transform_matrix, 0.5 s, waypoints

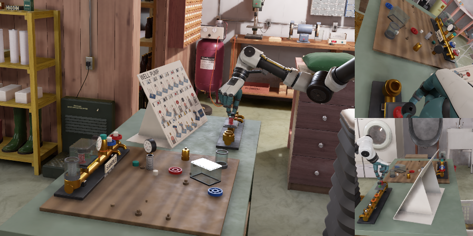R 502 -401 1007, 0 -1 -100, 52 86 -1, 6, tips 16 31 124, 15 60 125, 7 45 63, -10 43 57, -22 42 51. Base. Camera 418 1358 1482, 16 -95 -28, -98 -18 4
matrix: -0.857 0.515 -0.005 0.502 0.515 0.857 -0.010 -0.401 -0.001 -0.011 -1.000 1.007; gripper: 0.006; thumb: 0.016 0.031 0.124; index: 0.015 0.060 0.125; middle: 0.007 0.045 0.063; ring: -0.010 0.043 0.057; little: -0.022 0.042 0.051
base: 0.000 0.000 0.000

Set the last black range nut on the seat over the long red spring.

matrix: -0.018 1.000 -0.005 0.501 1.000 0.018 0.001 -0.400 0.001 -0.005 -1.000 1.005; gripper: 0.000; thumb: 0.020 0.070 0.105; index: 0.023 0.023 0.104; ring: -0.010 0.043 0.056
